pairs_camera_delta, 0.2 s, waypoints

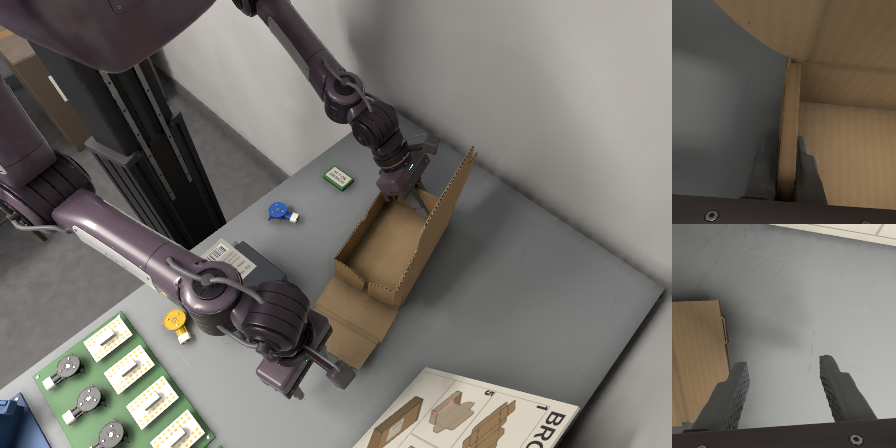R -42 231 679, 13 59 79, -52 72 -45, 56. L 179 -32 879, 53 69 49, -52 72 -46, 9. Base. Camera 749, -2 -54 -84

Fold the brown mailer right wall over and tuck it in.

R: position x=+1 y=+0 z=+1 rotation rx=-0.3 ry=-0.1 rz=+0.2 | L: position x=+0 y=+1 z=+2 rotation rx=-0.2 ry=+0.5 rz=-0.1 grip=-4 | base forward=+0 left=+0 turn_left=+0.0
